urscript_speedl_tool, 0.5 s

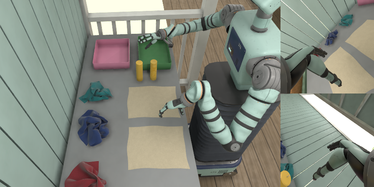R 4 804 1050, -81 51 -30, -34 -82 -47, 81, tips 13 -10 103, 18 89 104, 3 90 105. L 130 851 594, 0 100 0, 100 0 4, 81, tips 13 10 103, 18 -89 104, 3 -90 105. Base. Camera 1067, -1 76 65, 100 2 0

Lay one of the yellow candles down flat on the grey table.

speedl(in_tool([-0.010, -0.223, -0.067, 0.65, 0.90, 1.97]), a=5) # right
rq_move(0) # right
set_thumb([0.000, 0.000, 0.000]) # right
set_index([0.000, 0.000, 0.000]) # right
set_middle([0.000, 0.000, 0.000]) # right
speedl(in_tool([0.001, 0.000, 0.000, 0.00, 0.00, 0.00]), a=5) # left
rq_move(0) # left
set_thumb([0.000, 0.000, 0.000]) # left
set_index([0.000, 0.000, 0.000]) # left
set_middle([0.000, 0.000, 0.000]) # left
set_base([0.000, 0.000, 0.000])
